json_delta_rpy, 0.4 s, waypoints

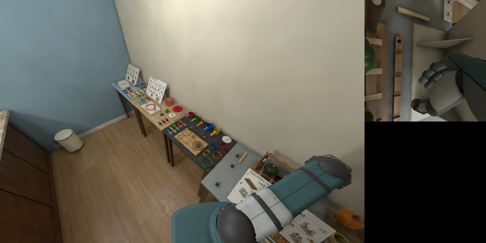R 264 -524 193, 52 21 -83, -85 21 -48, 32, tips 15 23 124, 24 70 125, 6 70 125. Base. Camera 23 166 1033, 73 -6 -68, -8 -100 0

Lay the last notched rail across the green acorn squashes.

{"arm": {"position": {"x": 10.3, "y": 15.7, "z": -37.4}, "rotation": {"roll": -1.5, "pitch": 10.7, "yaw": -23.3}, "thumb": {"thumb_x": 0.0, "thumb_y": -0.9, "thumb_z": 0.0}, "index": {"index_x": 0.0, "index_y": 0.7, "index_z": 0.0}, "middle": {"middle_x": 0.0, "middle_y": -0.1, "middle_z": 0.0}}, "base": {"forward": 0.1, "left": 0.0, "turn_left": 0.0}}
